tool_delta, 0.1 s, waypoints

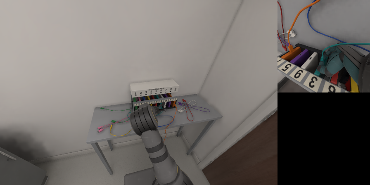R 201 589 597, 51 0 86, 4 100 -2, 3, tips 15 27 90, 16 48 92, 5 38 53. Base. Camera 1504, 0 59 81, 100 0 0

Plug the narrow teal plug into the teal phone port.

R496500507500501500497t502524484i505478483m500500500 B500499500
